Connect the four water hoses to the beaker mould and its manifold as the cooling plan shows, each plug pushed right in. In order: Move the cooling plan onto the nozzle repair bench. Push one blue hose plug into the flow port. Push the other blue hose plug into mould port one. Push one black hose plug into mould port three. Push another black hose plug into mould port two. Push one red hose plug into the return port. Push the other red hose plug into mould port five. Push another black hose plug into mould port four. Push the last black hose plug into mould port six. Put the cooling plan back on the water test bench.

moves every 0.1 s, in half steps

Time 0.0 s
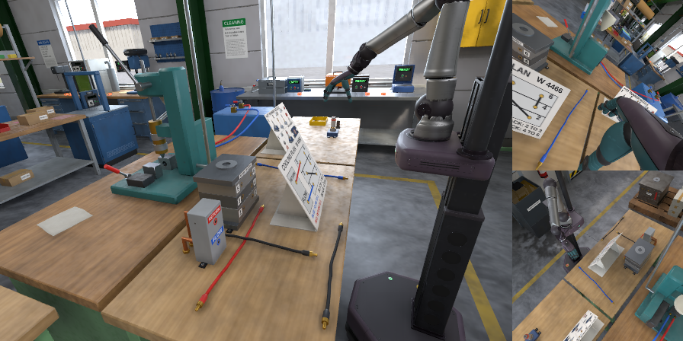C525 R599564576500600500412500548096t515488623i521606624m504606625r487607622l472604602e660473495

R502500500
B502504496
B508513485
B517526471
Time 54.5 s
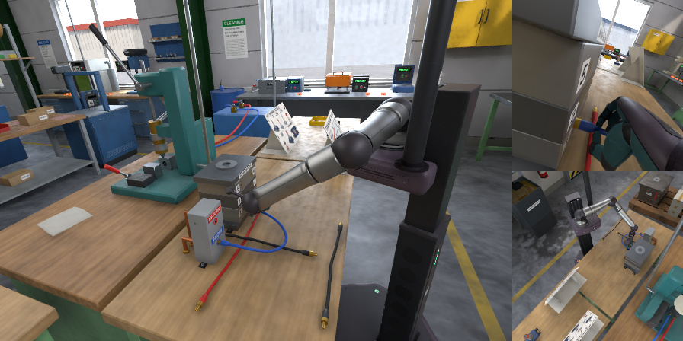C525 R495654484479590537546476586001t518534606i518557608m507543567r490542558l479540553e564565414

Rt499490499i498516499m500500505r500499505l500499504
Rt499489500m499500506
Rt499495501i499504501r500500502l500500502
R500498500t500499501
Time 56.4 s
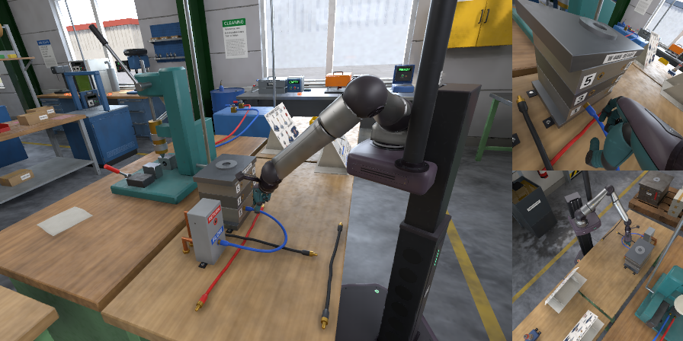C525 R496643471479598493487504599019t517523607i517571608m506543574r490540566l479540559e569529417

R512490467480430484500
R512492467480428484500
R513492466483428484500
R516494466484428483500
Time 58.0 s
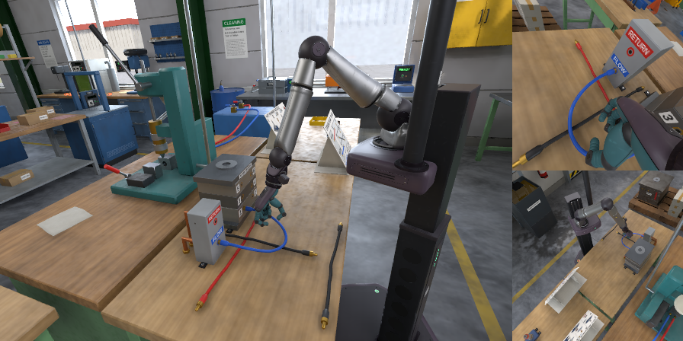C525 R513644448534594491408531476019t517523607i517571608m506543574r490540566l479540559e552508485

R552520465485426510500
R555520466483426511500
R556524465479428511500
R559524466477430512500
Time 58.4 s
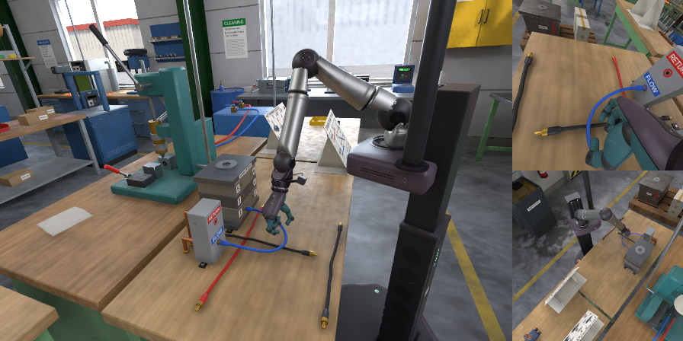C525 R522648442531595497425523438019t517523607i517571608m506543574r490540566l479540559e549519504

R559530466474434511500
R558532469474438511500
R549534474475448509500
R539532479479458507500
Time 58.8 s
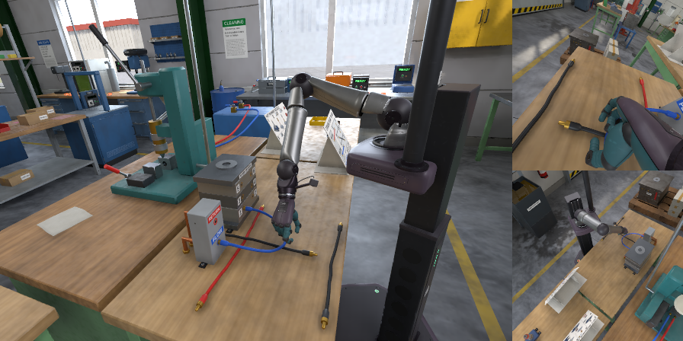C525 R531653437527596495452508413019t517523607i517571608m506543574r490540566l479540559e550541525

R528530485484472504500
R519528490490482503500
R512520493
hold
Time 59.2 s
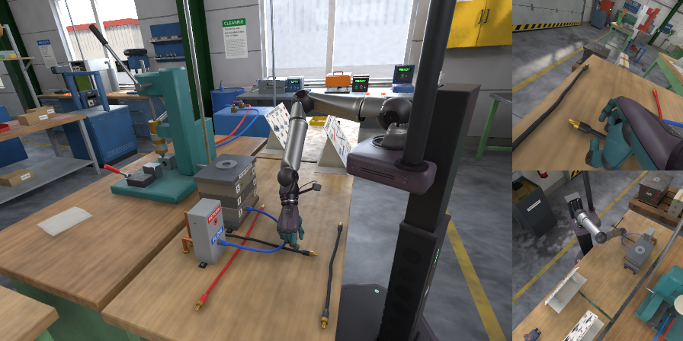C525 R534658435526596491463501407019t517523607i517571608m506543574r490540566l479540559e552556532

hold
hold
hold
R503514496497498499500t501505500i501495500e502532504
R501530493
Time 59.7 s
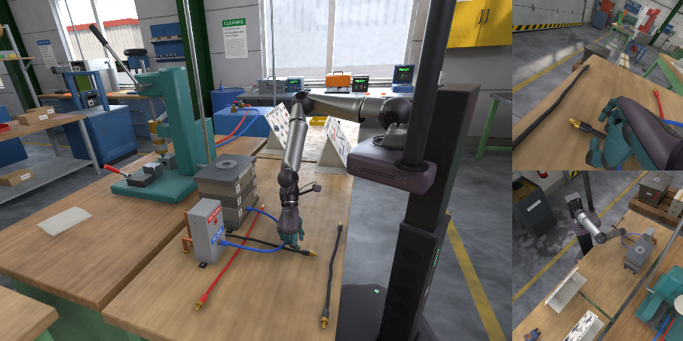C525 R534659435526596491464501407017t517524607i517570608m506543574r490540566l479540559e552557533

R501542493497496499500t500504500i501495500
R502542495i501495500
R503534496t500501500i501495500
R502526499t500502500i500494500
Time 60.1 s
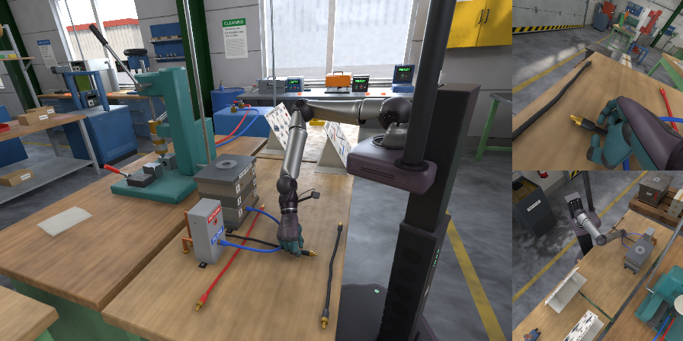C525 R534666434527596490466500406009t517529607i518563608m506543574r490540566l479540559e552565532

Rt500503500i500494500
Rt500504500i500494500
Rt500504500i501494500
Rt500504500i501494500
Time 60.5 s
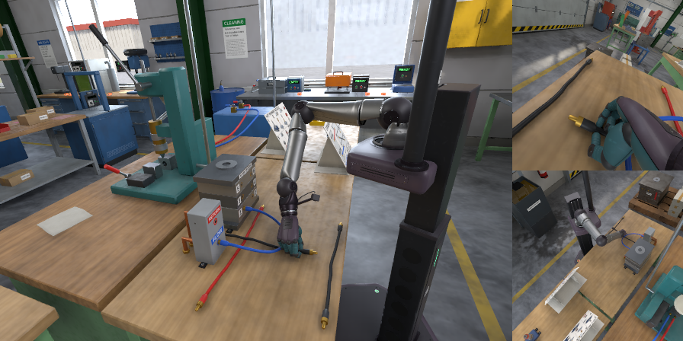C525 R534668434526596490466500406002t518532607i519556609m506543574r490540566l479540559e552566532

Ri501494499
Rt500501499i500498499
Rt501509495i502490494m500501499r500500499l500500499
Rt502518490i504483488m500500497r500500497l500500497
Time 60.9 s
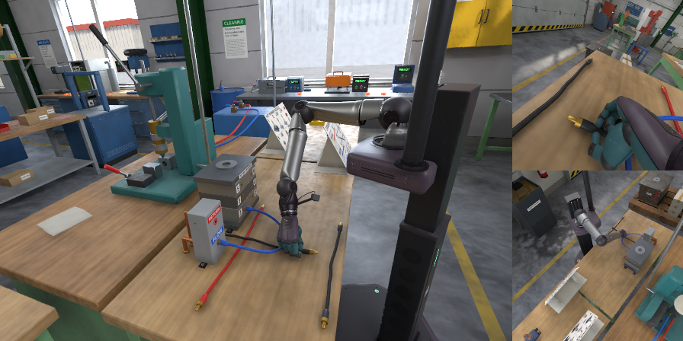C525 R534668434526596490466500406001t518533607i520555609m506543574r490540566l479540559e552566532

Rt502523485i504478483
Rt501519489i502482487m500500497r500500497l501500498
Rt501515493i503485491m500500497r500500497l501501498
R504492498t500511495i502489494m500500497l501501498
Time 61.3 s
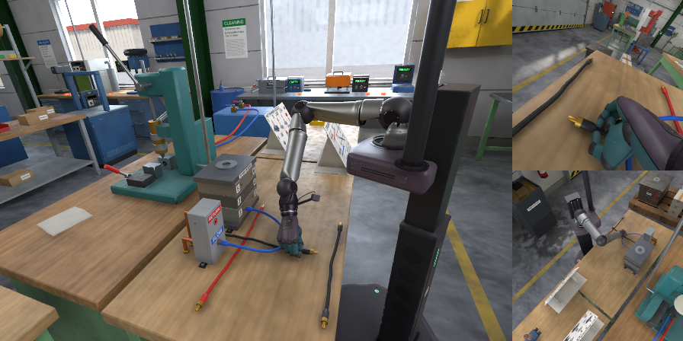C525 R534668434526596490466500406000t518534606i519554608m506543570r490540562l479540556e552566532

R505476497t501512494i503487493m500500497r500500497l500500498
R517452486504504498500m500500497l500500498
R537424471508508494500i503488492m500500497r500501497l500500498e471386454
R558408455513512491500m500500497l500501498e460342413
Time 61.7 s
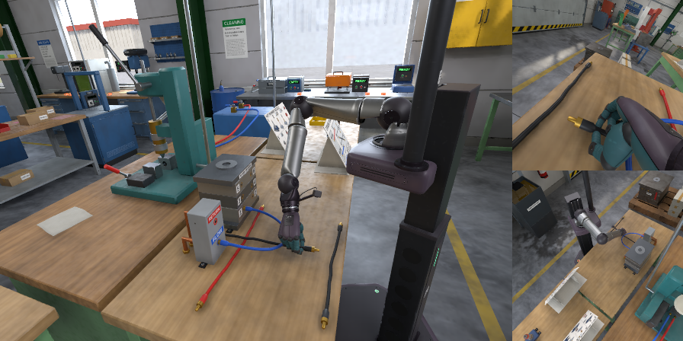C525 R535663433527596491465501406000t518534607i519554609m506543567r491540559l479540553e550558529

R572404443516514487500e463318377
R579406440519516485500t501514493i503485491m500501498r499501499l500501499e479312346
R582406438521518484500t502516491i504484489r499501499e502320338
R581402439521520484500t502518489i504482487m500501499e527338352
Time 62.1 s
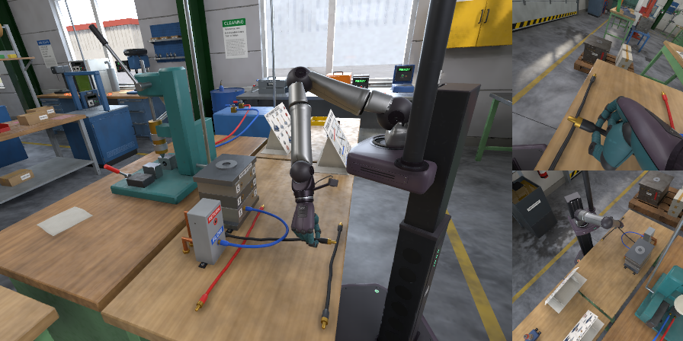C525 R548646423534594498457514411000t518534607i519554609m506544563r490542557l478542551e545527507

R578396442522522481500t502521487i505480485r500501499e548358379
R571390451522524481500t502522486i505479484e563378414
R565382456522524481500t502523485i505478483r500501499
R555378466522526481500
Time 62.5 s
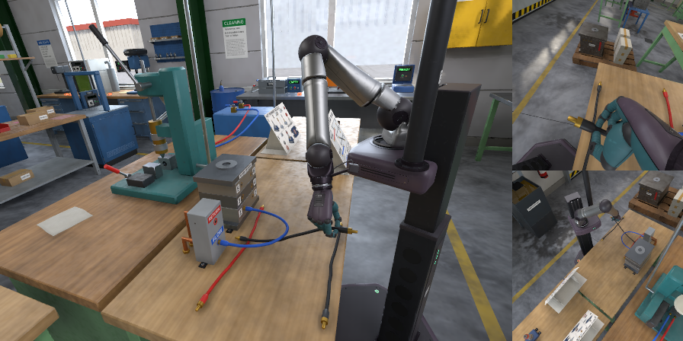C525 R558631415542591504449527419000t518534606i519554608m506545563r490542556l478542551e555505490

R543374475523528479500
R531370486522532477500
R519368497520534478500t503523485
R505368509517536477500
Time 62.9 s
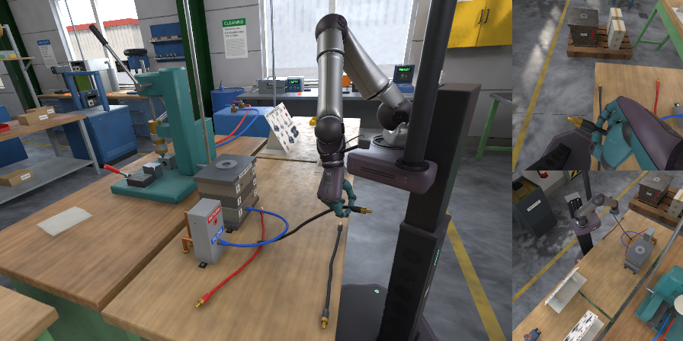C525 R565610411553584507440543432000t518534606i519554608m506545563r490543556l478542551e568492491

R494370519515538476500
R483374527514540475500e573464543
R473378535511542474500
R465386541506546474500
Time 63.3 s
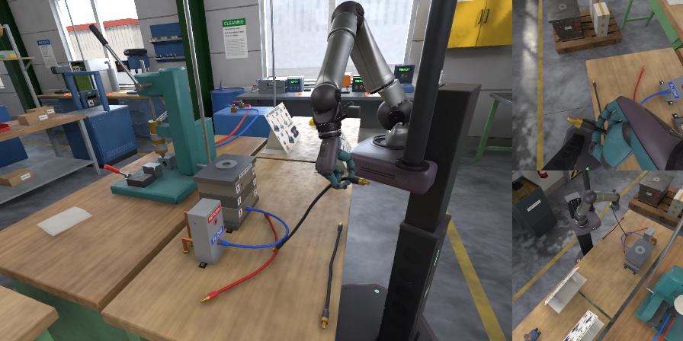C525 R564586414566575499433558453000t518534607i519554608m506545563r490543556l478542551e581484497

R460394544504550473500
R458402548499552473500
R454410550497554472500
R450418554493556474500
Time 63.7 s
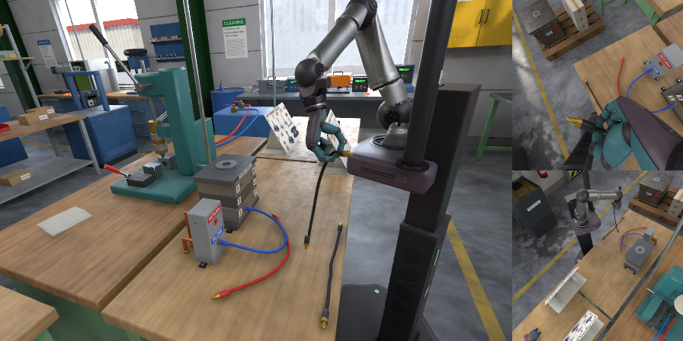C525 R557569421573565479432568474000t518534607i519554608m506545563r490543556l478542551e593481502

R446424556491556475500
R447434553491550480500
R453446548494538485500e521500518
R465462537495524491500e510502515
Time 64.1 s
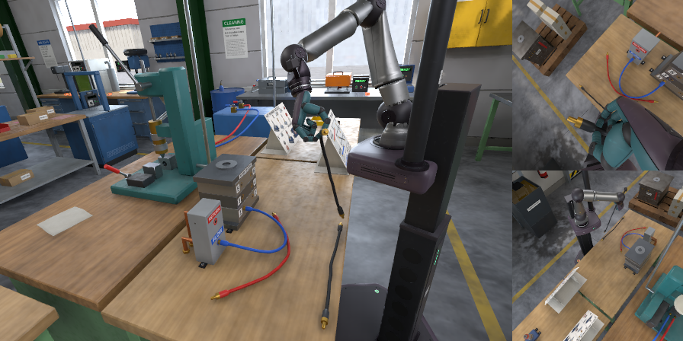C525 R548558429570555455435575490000t518534607i519554608m506545563r490543556l478542551e600479504

R480478522
hold
hold
hold
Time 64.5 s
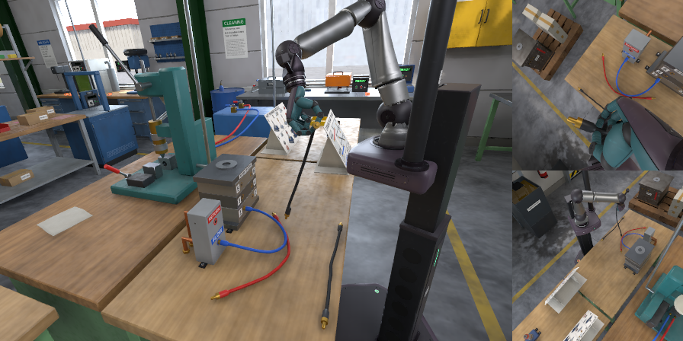C525 R545555431569553451436577493000t518534607i519554608m506545563r490543556l478542551e600479505

R504498500
hold
hold
hold
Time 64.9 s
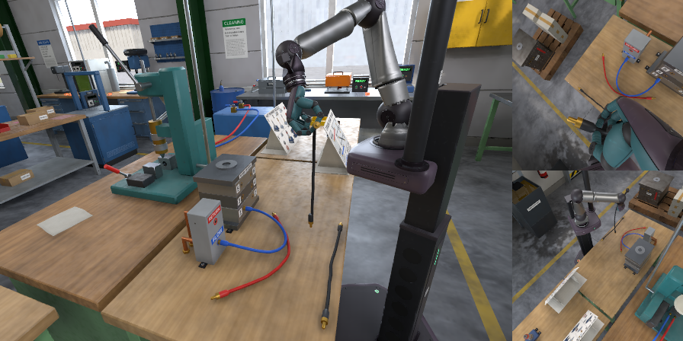C525 R545555431569553451436577492000t518534607i519554608m506545563r490543556l478542551e600479505

hold
hold
hold
hold
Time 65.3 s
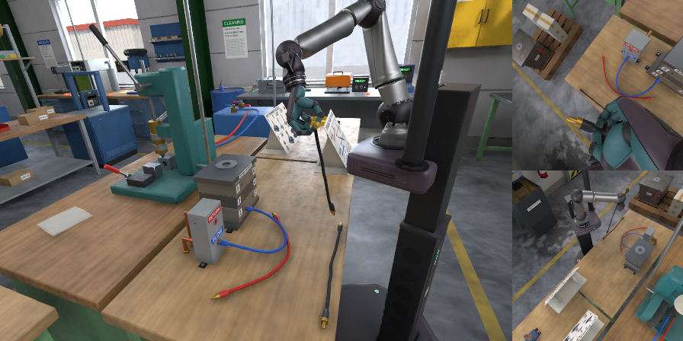C525 R545555431569553451436577493000t518534607i519554608m506545563r490543556l478542551e600479505

hold
hold
hold
hold
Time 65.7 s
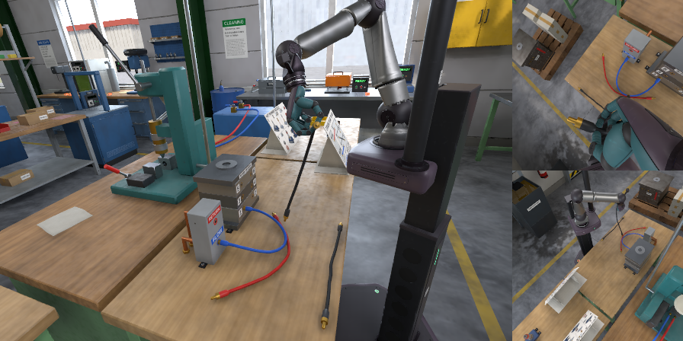C525 R545555431569553451436577493000t518534607i519554608m506545563r490543556l478542551e600479505

hold
hold
hold
hold
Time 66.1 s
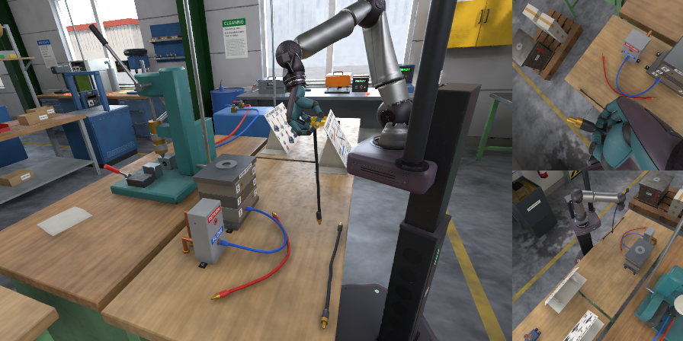C525 R545555431569553451436577492000t518534607i519554608m506545563r490543556l478542551e600479505

hold
hold
hold
hold
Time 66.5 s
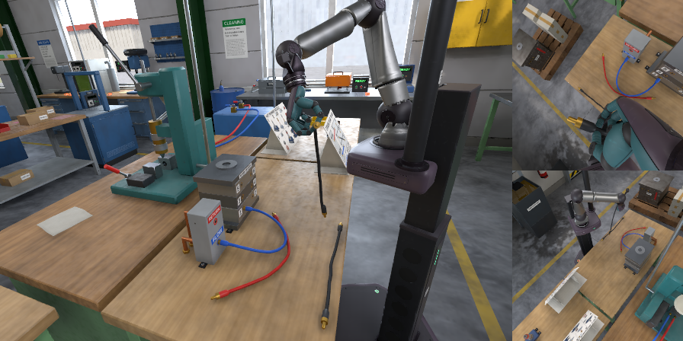C525 R545555431569553451436577493000t518534607i519554608m506545563r490543556l478542551e600479505

hold
hold
hold
hold
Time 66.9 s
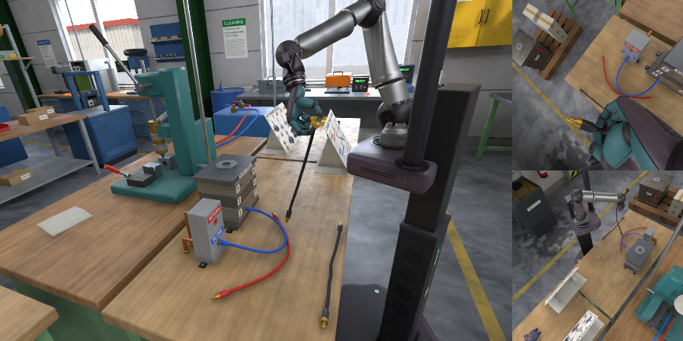C525 R545555431569553451436577492000t518534607i519554608m506545563r490543556l478542551e600479505

hold
hold
hold
hold
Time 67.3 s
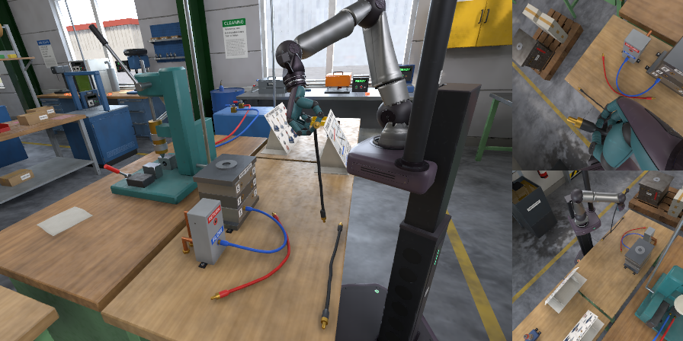C525 R545555431569553451436577492000t518534607i519554608m506545563r490543556l478542551e600479505

hold
hold
hold
hold
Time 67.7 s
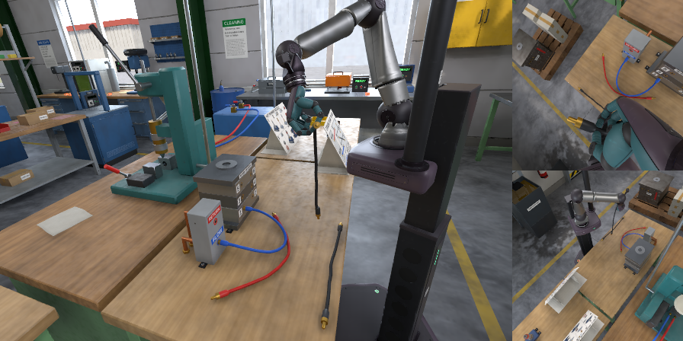C525 R545555431569553451436577493000t518534607i519554608m506545563r490543556l478542551e600479505

hold
hold
hold
hold
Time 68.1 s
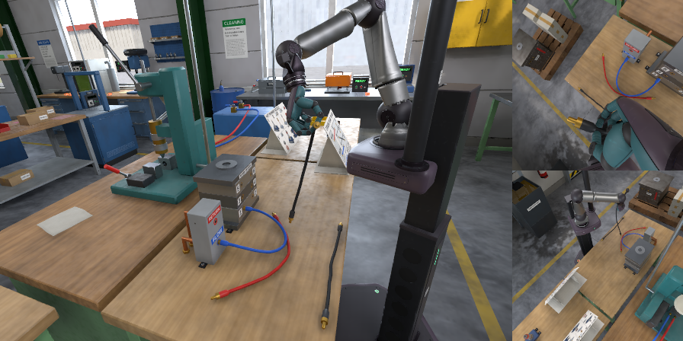C525 R545555431569553451436577492000t518534607i519554608m506545563r490543556l478542551e600479505

hold
hold
hold
hold
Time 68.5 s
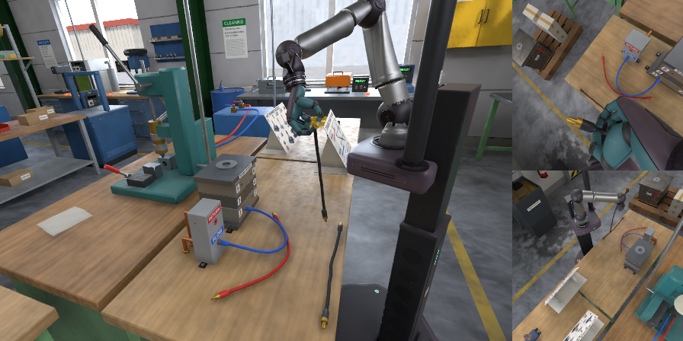C525 R545555431569553451436577492000t518534607i519554608m506545563r490543556l478542551e600479505

hold
hold
hold
hold
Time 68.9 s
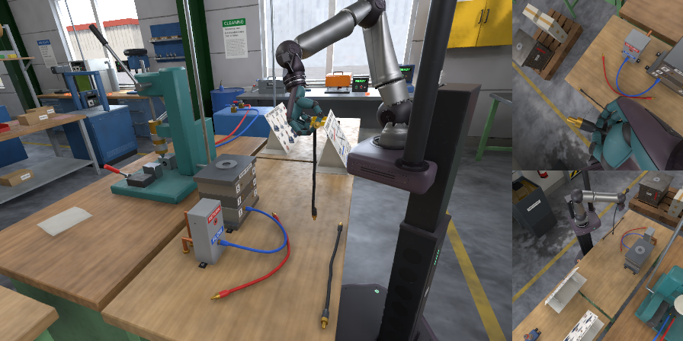C525 R545555431569553451436577493000t518534607i519554608m506545563r490543556l478542551e600479505

hold
hold
hold
hold
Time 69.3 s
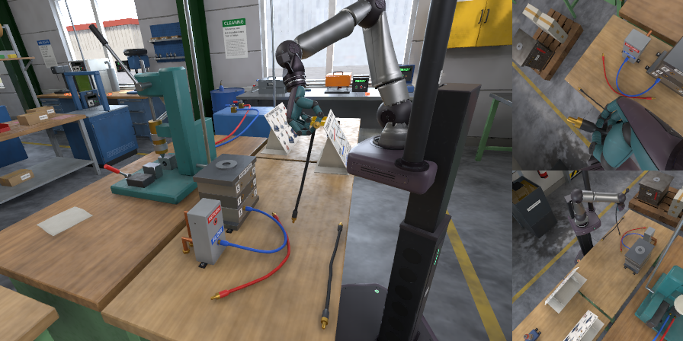C525 R545555431569553451436577492000t518534607i519554608m506545563r490543556l478542551e600479505

hold
hold
hold
hold
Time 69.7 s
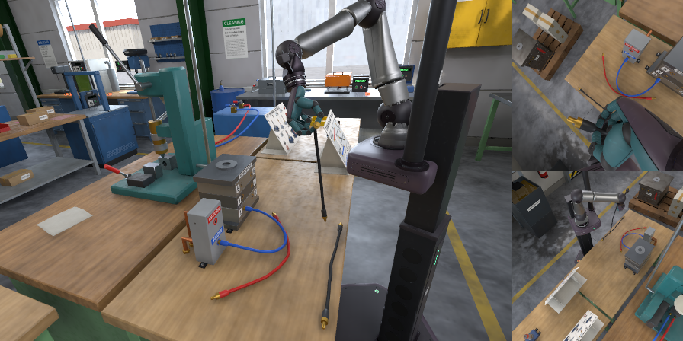C525 R545555431569553451436577492000t518534607i519554608m506545563r490543556l478542551e600479505

hold
hold
hold
hold
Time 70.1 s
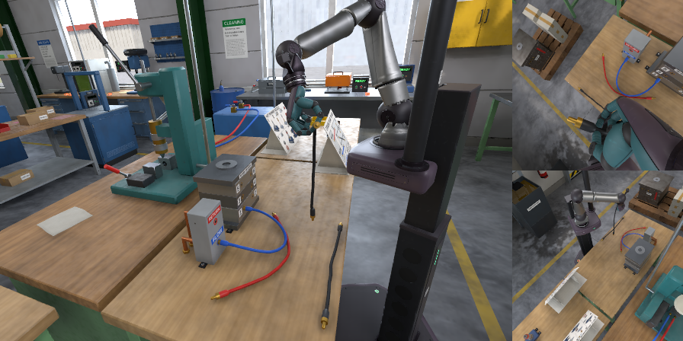C525 R545555431569553451436577493000t518534607i519554608m506545563r490543556l478542551e600479505

hold
hold
hold
hold
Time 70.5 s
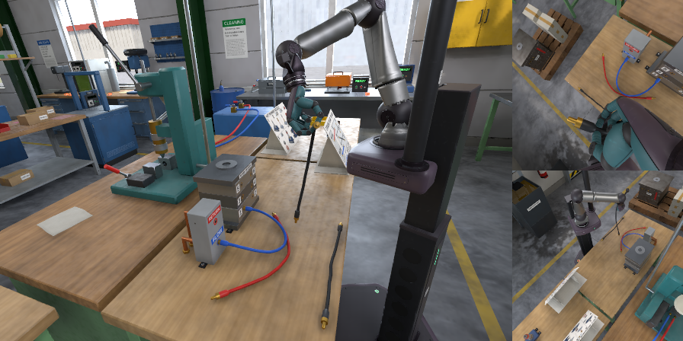C525 R545555431569553451436577492000t518534607i519554608m506545563r490543556l478542551e600479505

hold
hold
hold
hold
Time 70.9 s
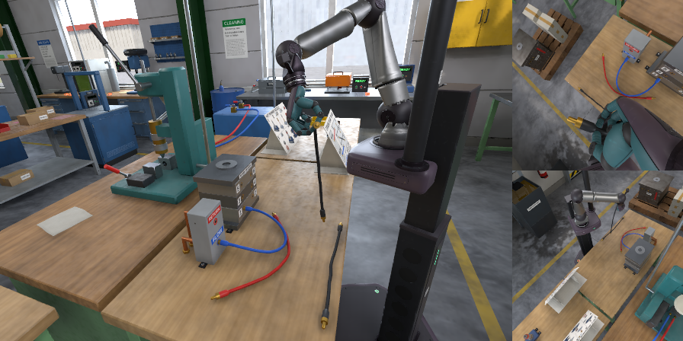C525 R545555431569553451436577492000t518534607i519554608m506545563r490543556l478542551e600479505

hold
hold
hold
hold
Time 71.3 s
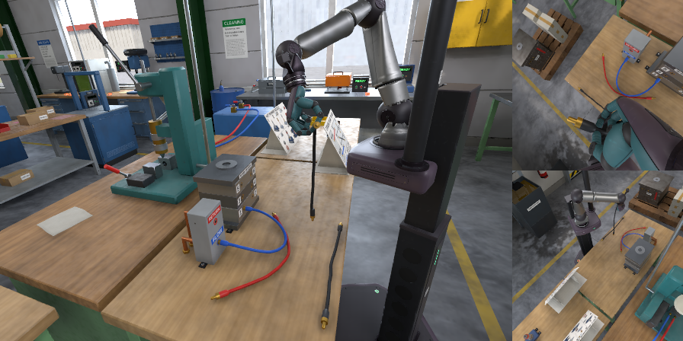C525 R545555431569553451436577493000t518534607i519554608m506545563r490543556l478542551e600479505

hold
hold
hold
hold
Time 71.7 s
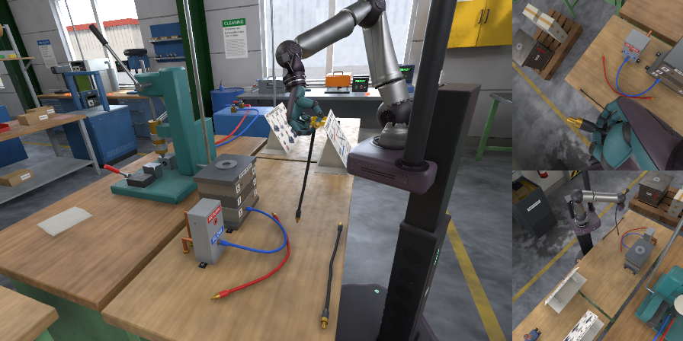C525 R545555431569553451436577492000t518535607i519554608m506545563r490543556l478542551e600479505

hold
hold
hold
hold
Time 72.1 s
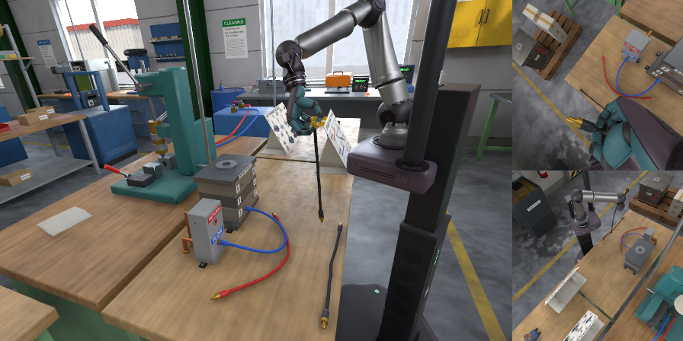C525 R545555431569553451436577492000t518534607i519554608m506545563r490543556l478542551e600479505

hold
hold
hold
hold
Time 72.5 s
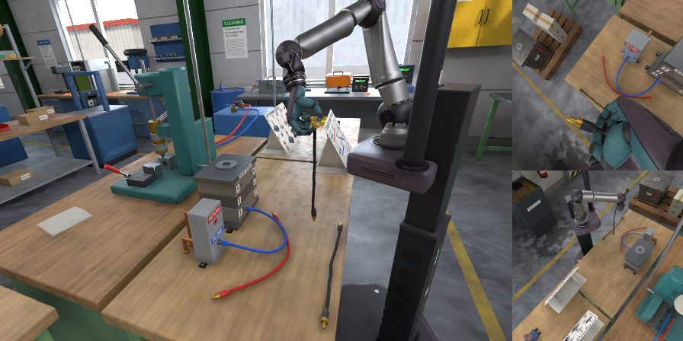C525 R545555431569553451436577493000t518534607i519554608m506545563r490543556l478542551e600479505

hold
hold
hold
hold
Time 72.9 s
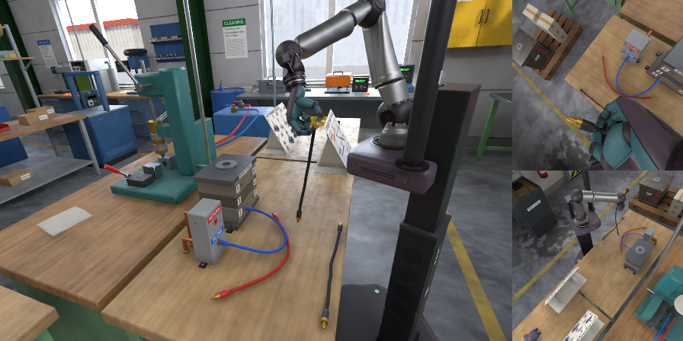C525 R545555431569553451436577492000t518535607i519554608m506545563r490543556l478542551e600479505

hold
hold
hold
hold
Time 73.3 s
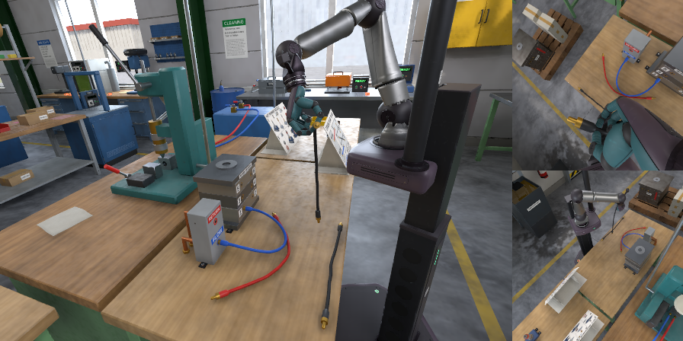C525 R545555431569553451436577492000t518535607i519554608m506545563r490543556l478542551e600479505

R499484512503504501500
R494470526503510501500
R483472561506522503500
R473488594511532503500
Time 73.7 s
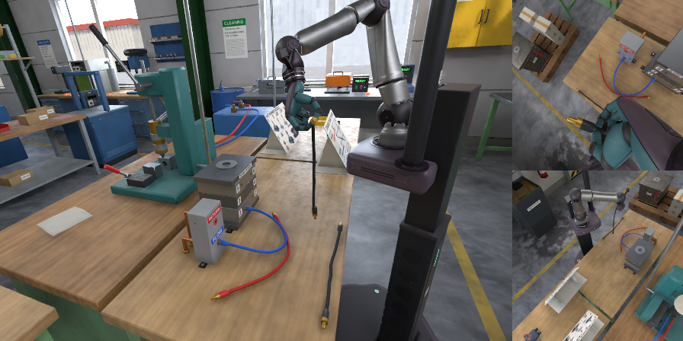C525 R544552435566554448435576497000t518535607i519554608m506545563r490543556l478542551e604478504

R468510617513540502500
R467528624513544502500
R469542623511546503500
R470550623511546503500
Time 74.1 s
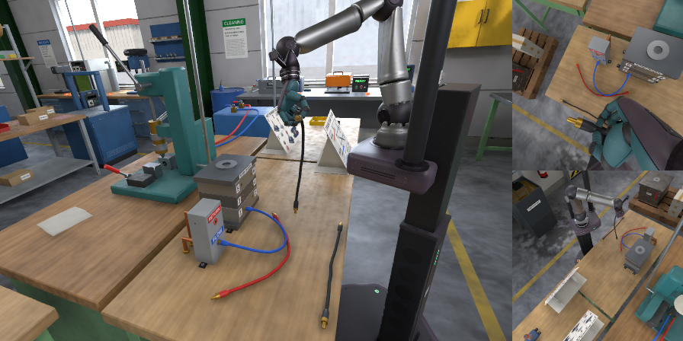C525 R537555454552559438436575517000t518535606i519554608m506545563r490543556l478542551e612476501

R476556620511548503500
R477558619509548504500e511502512
R483564616510550506500e510502515
R484568613508550507500e505504518
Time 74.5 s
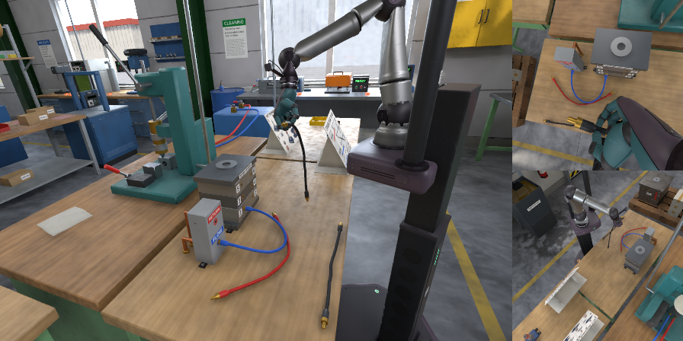C525 R532565473532563429442572538000t518535606i519554608m506545563r490543556l478542551e614476503

R487572607511552508500e501504515
R488574600511552508500e497506515
R488578592512554510500
R488582584515554510500
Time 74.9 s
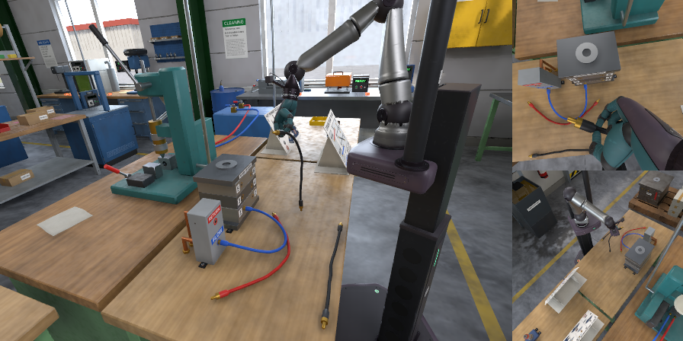C525 R528578490508567426453568557000t518535606i519554608m506545563r490543556l478542551e614477506

R488586570517554511500
R487588557519554510500
R485584540523550508500
R485578526524546507500
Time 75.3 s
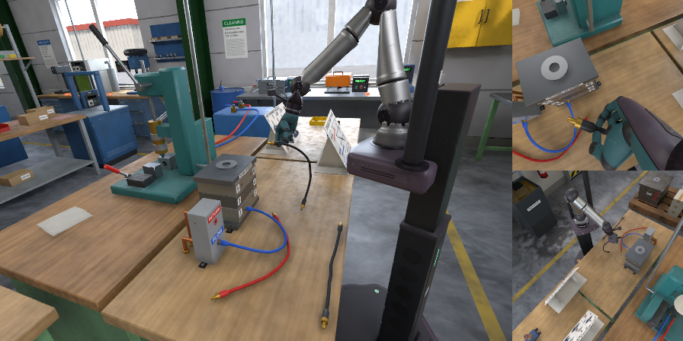C525 R524593501483574435470559575000t517535606i519554608m506545563r490543556l478542551e608478507

R485568510523540506500
R487558500523534506500t503523485
R487552493520530503500
R488546490520526503500
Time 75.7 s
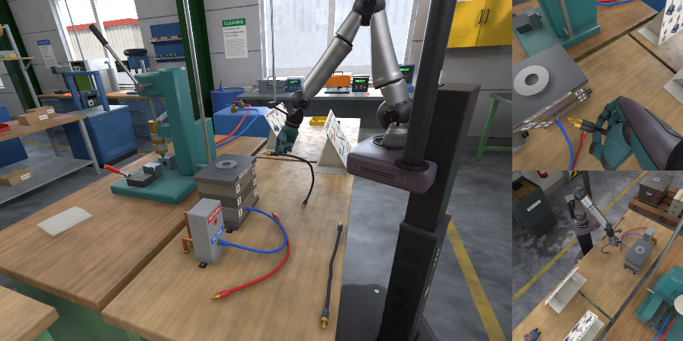C525 R521604503469580449486549586000t517535606i519554608m506545563r490543556l478542551e596479498

R489544488521526500500
R489542483522524499500e424522389
R487544480523526497500e426530379
R484548475526528497500
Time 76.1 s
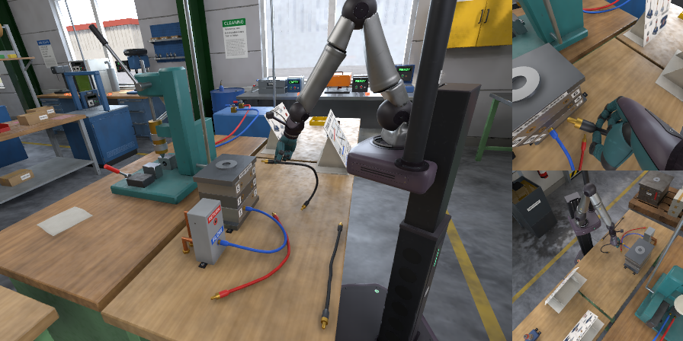C525 R518612501463586463498539592000t517535606i519554608m506545563r490543556l478542551e583482481

R481556469529532496500t503521487i505479485l500500499
R476562459536534492500t502517490i503483488m500501499r500501499
R471566450542536489500e432602335
R471570441546536484500t502514493i503485491e440618337
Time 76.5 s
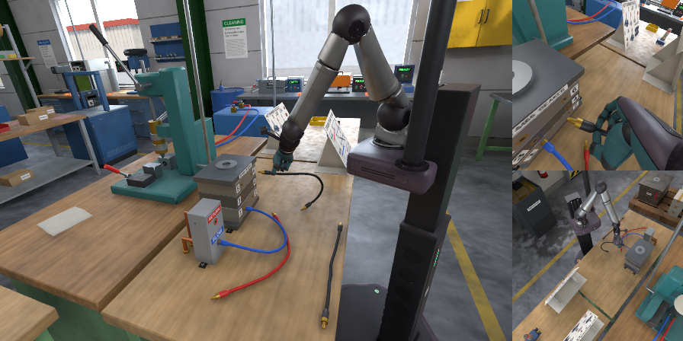C525 R514622496463592487517521596000t517535606i519554609m506546562r490543555l478542550e570493457

R472570435547536482500t501511494i502487492e447630351
R470568432545534478500e450632386
R470564432542532477500t502513493
R471556441536528478500t502515492i503485490
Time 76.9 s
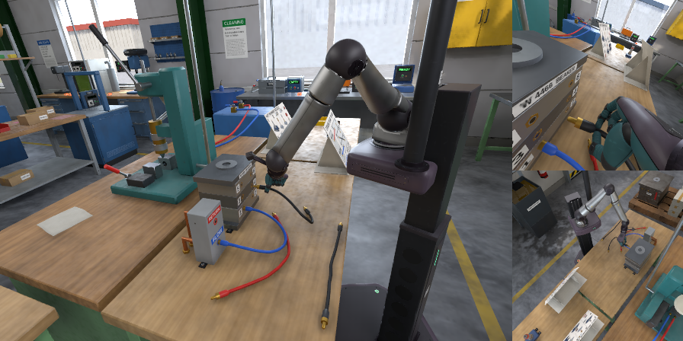C525 R510632488472595514535496594001t517534607i519554609m506546562r490543555l478542550e562514436

R474544452530522479500t502517490i503483488m500499501
R479530468521514484500t503520488i504481486
R482518483512508489500t503521487i505479484l500500501
R487510493506504494500
